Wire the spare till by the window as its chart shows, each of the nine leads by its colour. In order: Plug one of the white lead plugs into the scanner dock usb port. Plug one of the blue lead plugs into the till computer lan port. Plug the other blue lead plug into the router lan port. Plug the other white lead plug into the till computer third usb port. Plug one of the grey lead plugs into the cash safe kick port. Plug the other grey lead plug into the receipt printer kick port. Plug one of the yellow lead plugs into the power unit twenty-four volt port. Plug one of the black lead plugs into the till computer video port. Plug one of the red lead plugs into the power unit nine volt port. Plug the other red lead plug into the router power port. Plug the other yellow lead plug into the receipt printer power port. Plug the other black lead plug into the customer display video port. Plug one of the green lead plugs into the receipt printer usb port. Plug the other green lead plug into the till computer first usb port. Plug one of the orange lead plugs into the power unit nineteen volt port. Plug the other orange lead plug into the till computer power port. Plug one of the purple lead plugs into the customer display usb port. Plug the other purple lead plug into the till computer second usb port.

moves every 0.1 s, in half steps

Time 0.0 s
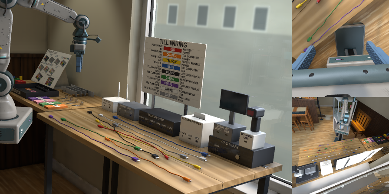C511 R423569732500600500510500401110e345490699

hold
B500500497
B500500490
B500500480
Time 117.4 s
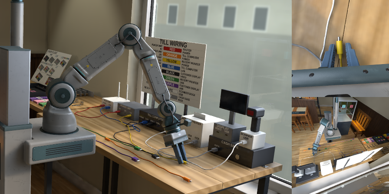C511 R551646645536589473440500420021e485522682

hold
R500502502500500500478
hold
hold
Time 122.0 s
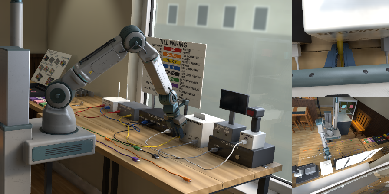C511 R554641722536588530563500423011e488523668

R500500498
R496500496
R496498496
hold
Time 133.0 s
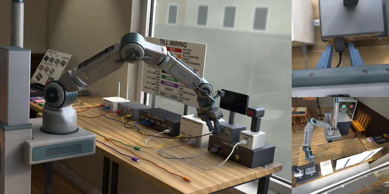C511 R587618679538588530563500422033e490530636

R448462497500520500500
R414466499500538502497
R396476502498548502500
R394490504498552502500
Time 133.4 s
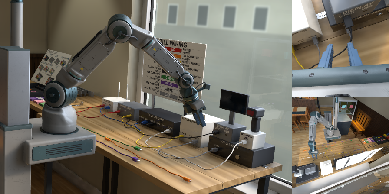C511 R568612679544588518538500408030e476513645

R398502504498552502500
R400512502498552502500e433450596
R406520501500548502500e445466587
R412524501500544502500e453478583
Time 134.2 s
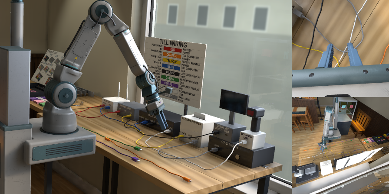C511 R529621679544589486469501405030e452499681

R402532502498552502500e460504568
R398538504498552502500
R402544504500546500500
R420548503500534500500
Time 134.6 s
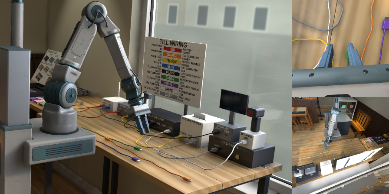C511 R507629680536589472438500422030e443501696

R440544503500520502500
R460536502500512502500
R474526502500508500500
R486512501
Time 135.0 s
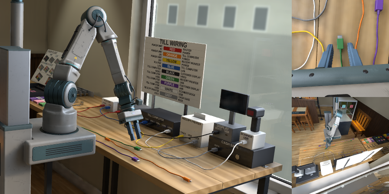C511 R500636681533589469431500427030e441506709

hold
R500500498
hold
R502506500500500500496
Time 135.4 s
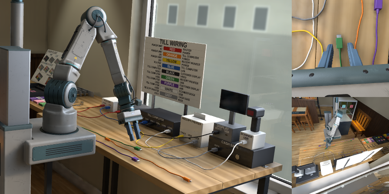C511 R499637681533589469431500427030e441506709

R508520496
R514534491
R512536493500502502500
R504528496
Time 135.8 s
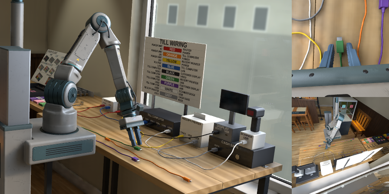C511 R502643679532589468430500428026e446513717

R502520498
R500516500
R500512502
R500506500
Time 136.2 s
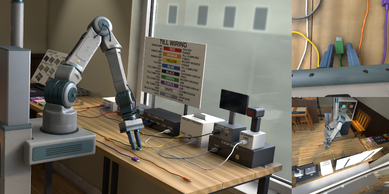C511 R502646679532589468431500428026e447517721

hold
hold
R500500500500500500474
hold
hold
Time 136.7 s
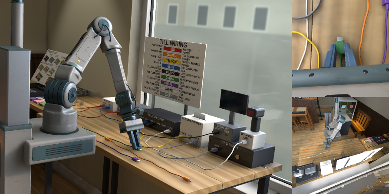C511 R502646679532589468431500428016e447518722

hold
hold
hold
R506482502500494500500
R516460507500486500500
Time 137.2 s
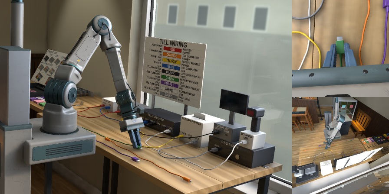C511 R503644680533589469433500426016e447516720

R535444516500470500500
R554440527500456500500
R566454530500450500500
R570472532500448500500
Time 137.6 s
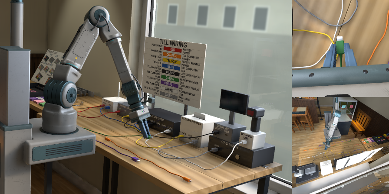C511 R514633685541589482460499408016e446506705

R570482534500446500500
R564484534502448500500
R552488525502458500500e535492450
R539490518502470500500e533492448
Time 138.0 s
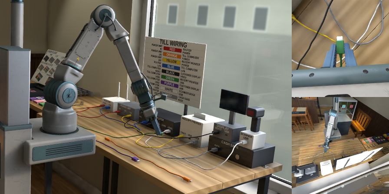C511 R527630691545589497494499400016e453504695

R533492518502474500500e532494438
R533492518502474500500e536494424
R535490518502474500500e539498414
R537488518502472500500e541502411
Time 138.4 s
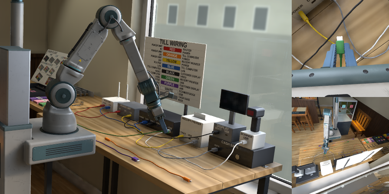C511 R535628695545589506513500401016e461503680

R537490520500470500500e539510416
R541488522500466500500e539518416
R550486525502460500500e547528405
R554490527502456498500e554540397
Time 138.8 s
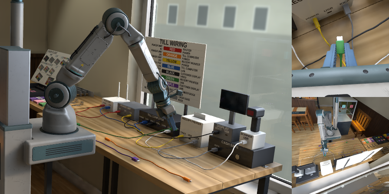C511 R544625700541590517539499408016e470507661

R554514525502456498500e565556412
R548540525502462500500
R535558524502474500500
R523562519502486498500
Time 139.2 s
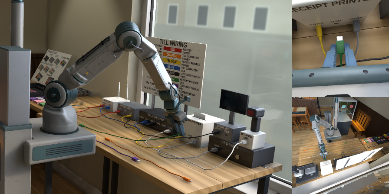C511 R553635705536589527560500420016e484520647

R517550519500490498500
R515534515
R508516508500496500500
R502504504500498500500
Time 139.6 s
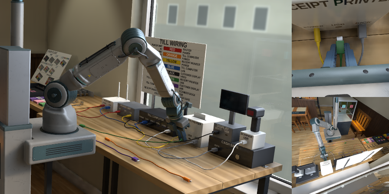C511 R556641708535589529564500423016e490526649

hold
hold
R508498508502500498500
R515498513504500494500
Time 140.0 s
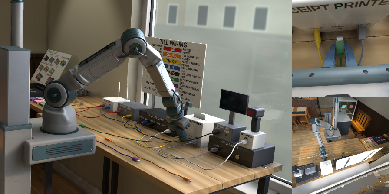C511 R557641709536589529564500423016e490526650

R517498513504500496500
R513498511
R510500505
R506504508
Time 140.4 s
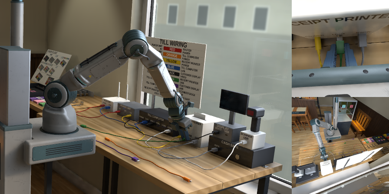C511 R560641711537588531564500423016e492528651

R508504508
R508502506
R510500507
R515500509
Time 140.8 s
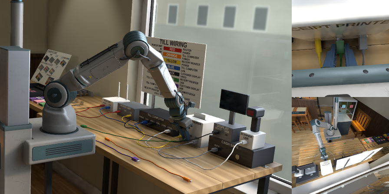C511 R561641712536588530564500423016e493529651

R519500515
R523500517
R521500515
hold
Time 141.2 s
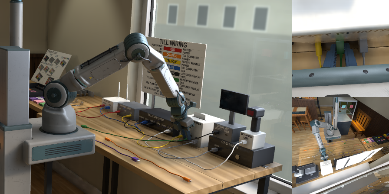C511 R562641713535589529563500423016e494531650

hold
R512500507
R506500504
R502500500
R498500496
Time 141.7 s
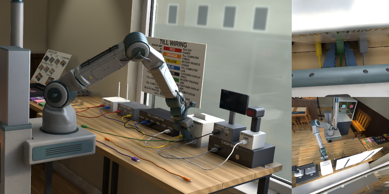C511 R562641713536588530563500423016e493530651

R496500496
hold
hold
R496500498500500500513
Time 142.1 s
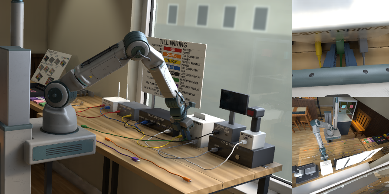C511 R562641713537588531564500423016e493529652

hold
R498498498
hold
R498490498
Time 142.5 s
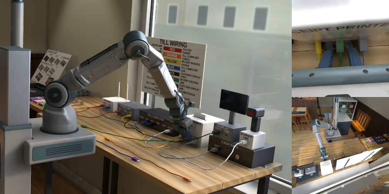C511 R561641712537588531563500423029e492529652

R494474494
R486446495500498500500
R478412499500494500500e461468450
R453416513500482500503e459470444
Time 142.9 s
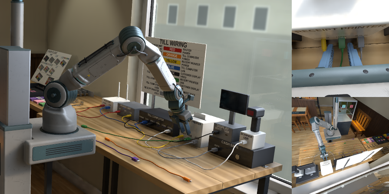C511 R558630712537588531565500424029e487524646

R414456531500462500500e469482452
R388490545500450500500e482494459
R379506547500448500500e492502464
R374510545500448500500
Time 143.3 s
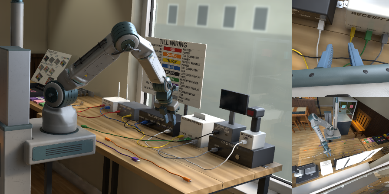C511 R536624719525588540586499448032e482521637

R374512545500446502500
R376512545500444502500
R378510545500444500500
R378512543500444500500
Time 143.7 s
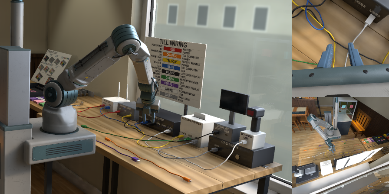C511 R510627728507588547599499486032e483523634

R378512541500444500500e528534500
R378510539500444502500e533536510
R380510539498446502500e536534526
R380510539498446500500e538532540
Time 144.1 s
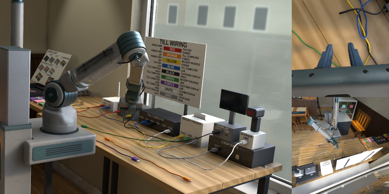C511 R484629737487589545596500528032e490530637

R380512539500446500500
R382510537500446500500
R382510537500444500500
R382512537500446500500
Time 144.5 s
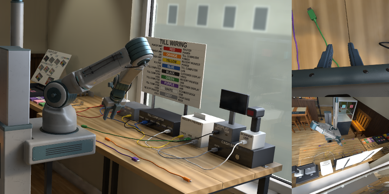C511 R458632745471589535577500564032e497535651

R382516537500450500500e522530605
R392518532498460500500e512524603
R411516527500472500500e501516592
R435514520500482500500e494506572
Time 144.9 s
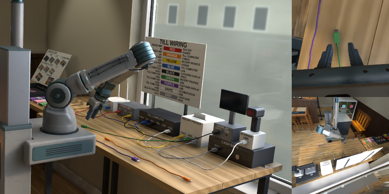C511 R435635752462589524554500584032e499540673

R453512513500488502500
R470508508500492500500
R488502503
R498500500
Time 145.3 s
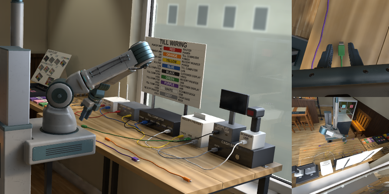C511 R428637754461589522548500588032e498540682

hold
hold
R506518498500504502494
R512534495500510502500
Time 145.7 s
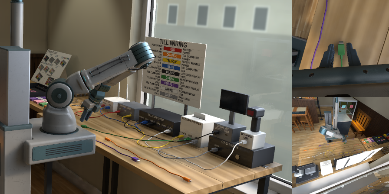C511 R429640754460589523550500586026e498541682

R510536495500508500500
R506530498
R504524498500502500500
R502518500
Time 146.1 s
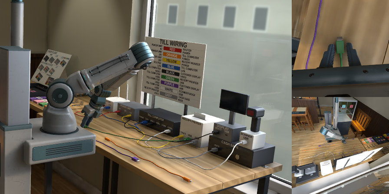C511 R430646753461589524553500585026e498541684

R500510500
R500506500
hold
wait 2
R500502500500500500474
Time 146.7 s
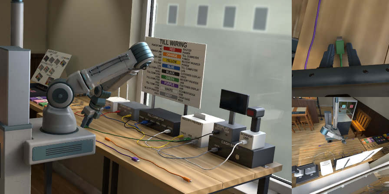C511 R430647753461589524553500585026e498542685

hold
hold
hold
hold
hold
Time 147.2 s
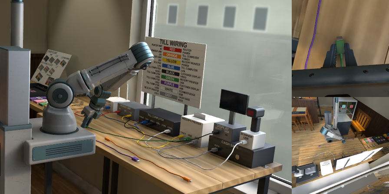C511 R430647753461589524553500585016e498542685

R508482502500508500500
R518462503500518500500e490468469
R542448502500534500500e481448449
R564448502500546500500e470436440
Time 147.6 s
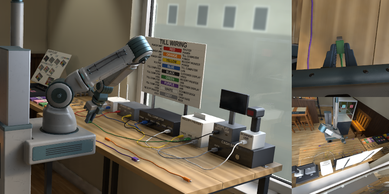C511 R437639754467589531568500573016e495535679

R580466501500552500500e463436450
R588486501500554500500e456440470
R590496501498556500500e451442489
R590498499498556500500
